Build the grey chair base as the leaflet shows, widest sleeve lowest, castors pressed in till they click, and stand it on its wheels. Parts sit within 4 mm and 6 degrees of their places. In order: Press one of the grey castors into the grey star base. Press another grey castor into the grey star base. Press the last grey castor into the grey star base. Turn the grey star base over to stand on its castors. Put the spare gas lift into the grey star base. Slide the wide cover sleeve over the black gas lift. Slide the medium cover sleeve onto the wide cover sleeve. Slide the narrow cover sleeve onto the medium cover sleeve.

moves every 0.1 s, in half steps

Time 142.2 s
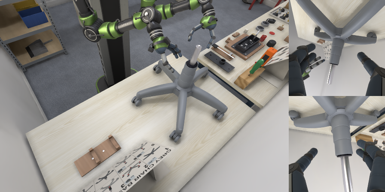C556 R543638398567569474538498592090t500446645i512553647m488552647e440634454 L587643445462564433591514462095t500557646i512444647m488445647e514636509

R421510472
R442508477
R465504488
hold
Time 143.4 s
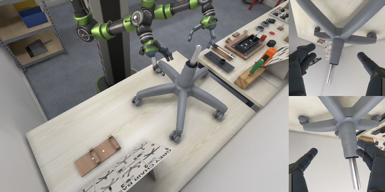C556 R534639394567569474538498592090t500446645i512553647m488552647e431636456 L587643445462564433591514462095t500557646i512444647m488445647e514636509

done
